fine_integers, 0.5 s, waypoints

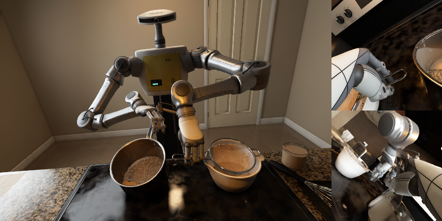R 536 -34 135, 63 20 -75, 58 51 63, 0, tips 25 83 118, 25 91 135, 6 78 126, -11 82 127. L 677 77 100, 1 -4 -100, -97 -22 0, 4, tips 16 -38 134, 25 -59 136, 6 -56 135, -11 -64 131. Camera 1127 38 474, -92 -4 -38, 0 100 -10
53594,-3411,13544,11585,22673,6750,0,2529,8286,11812,2500,9061,13518,599,7840,12635,-1134,8211,12715,67684,7712,9984,24393,-19418,442,355,1645,-3778,13409,2525,-5858,13553,624,-5647,13452,-1147,-6435,13120

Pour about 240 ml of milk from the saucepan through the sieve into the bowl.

53585,-3395,13561,11575,22692,6608,0,2598,8590,11511,2482,8774,13558,596,7857,12642,-1139,8073,12700,67685,7758,9915,24410,-19431,428,0,1445,-4280,13313,2457,-5538,13450,625,-5642,13454,-1145,-6339,13089
